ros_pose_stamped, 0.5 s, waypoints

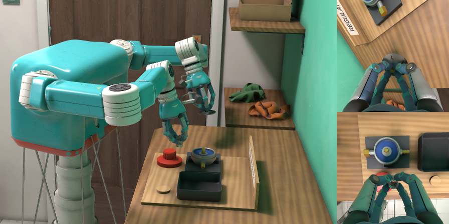R 413 -54 944, 30 7 -95, -49 -85 -22, 15, tips 0 -11 123, 13 0 123, 0 18 123, -16 0 123. L 425 187 974, 39 -9 -92, -81 -52 -29, 7, tips 0 10 123, 10 0 123, 0 -11 123, -10 0 123. Base. Camera 917 -1577 1560, -32 89 -32, 94 34 2
right_pose: {position: {x: 0.4135, y: -0.0538, z: 0.9445}, orientation: {x: -0.951, y: 0.267, z: -0.139, w: 0.075}}
right_gripper: {position: 0.0151}
right_thumb: {thumb_x: 0.0000, thumb_y: -0.0109, thumb_z: 0.1230}
right_index: {index_x: 0.0129, index_y: 0.0000, index_z: 0.1227}
right_middle: {middle_x: 0.0000, middle_y: 0.0177, middle_z: 0.1228}
right_ring: {ring_x: -0.0159, ring_y: 0.0000, ring_z: 0.1225}
left_pose: {position: {x: 0.4247, y: 0.1870, z: 0.9739}, orientation: {x: -0.849, y: 0.487, z: -0.195, w: 0.057}}
left_gripper: {position: 0.0073}
left_thumb: {thumb_x: 0.0000, thumb_y: 0.0099, thumb_z: 0.1227}
left_index: {index_x: 0.0103, index_y: 0.0000, index_z: 0.1231}
left_middle: {middle_x: 0.0000, middle_y: -0.0107, middle_z: 0.1232}
left_ring: {ring_x: -0.0103, ring_y: 0.0000, ring_z: 0.1232}
base: {forward: 0.0000, left: 0.0000, turn_left: 0.000}

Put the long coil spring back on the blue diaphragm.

right_pose: {position: {x: 0.4184, y: -0.0315, z: 0.9631}, orientation: {x: -0.947, y: 0.286, z: -0.131, w: 0.065}}
right_gripper: {position: 0.0004}
right_thumb: {thumb_x: 0.0000, thumb_y: -0.0013, thumb_z: 0.1179}
right_index: {index_x: 0.0001, index_y: 0.0000, index_z: 0.1157}
right_middle: {middle_x: 0.0000, middle_y: 0.0037, middle_z: 0.1164}
right_ring: {ring_x: -0.0040, ring_y: 0.0000, ring_z: 0.1164}
left_pose: {position: {x: 0.4245, y: 0.1868, z: 0.9741}, orientation: {x: -0.849, y: 0.487, z: -0.195, w: 0.057}}
left_gripper: {position: 0.0000}
left_thumb: {thumb_x: 0.0000, thumb_y: 0.0016, thumb_z: 0.1184}
left_index: {index_x: -0.0027, index_y: 0.0000, index_z: 0.1160}
left_middle: {middle_x: 0.0000, middle_y: 0.0034, middle_z: 0.1154}
left_ring: {ring_x: 0.0041, ring_y: 0.0000, ring_z: 0.1151}
base: {forward: 0.0000, left: 0.0000, turn_left: -0.001}
